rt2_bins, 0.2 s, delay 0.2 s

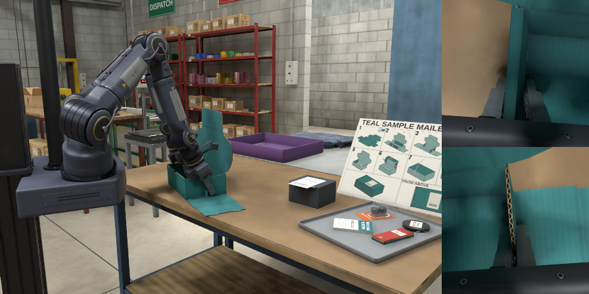R 472 -82 24, 44 1 -90, 2 -100 0, 3. L 453 147 28, 31 -1 -95, 2 -100 2, 22. Base. Camera 22 -1326 443, 36 91 -19, 93 -37 -2

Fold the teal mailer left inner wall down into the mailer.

0 128 128 128 128 128 128 255 128 128 128 128 128 128 233 128 128 128
